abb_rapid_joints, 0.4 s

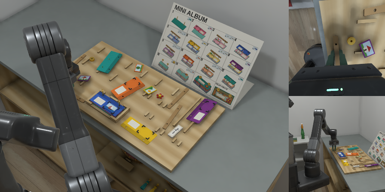R joints -43 47 80 0 54 151, 499 321 30, 0 0 -100, 95 -30 0, 14. Torso joints 415. Camera -380 -340 1145, 63 24 -74, 35 -94 0
MoveAbsJ [-43.1,46.5,79.8,-0.1,53.7,150.8], vmax, fine, tool0;
g_MoveTo 14.1;
Set_torso [415.1];

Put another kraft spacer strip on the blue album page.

MoveAbsJ [-43.2,46.0,79.7,-0.1,54.3,150.8], vmax, fine, tool0;
g_MoveTo 9.2;
